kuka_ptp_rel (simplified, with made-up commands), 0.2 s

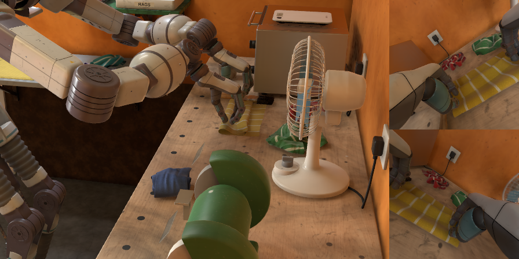R joints 92 25 -86 102 26 -79 81, 765 54 898, 14 0 -99, 99 0 14, 5, tips 21 45 153, 30 71 155, 6 71 154. L joints 60 49 -41 107 32 -68 43, 769 273 897, 11 -1 -99, -99 1 -11, 5, tips 21 -45 152, 30 -72 154, 6 -70 154. Torso joints 478. Base. Camera 956 -1598 1614, -16 89 -42, 98 18 1

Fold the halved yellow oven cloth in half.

R: PTP_REL {A1 -0.96, A2 0.03, A3 -0.24, A4 -0.30, A5 -1.04, A6 0.58, A7 0.28}
R: GRIP(4.8)
L: PTP_REL {A1 -1.08, A2 -0.01, A3 -0.11, A4 -0.15, A5 -0.86, A6 0.97, A7 0.29}
L: GRIP(2.5)
L: SET_thumb({thumb_x -0.1, thumb_y 1.6, thumb_z 1.0})
L: SET_index({index_x 0.0, index_y -0.6, index_z 1.2})
L: SET_middle({middle_x 0.0, middle_y 0.2, middle_z 0.8})
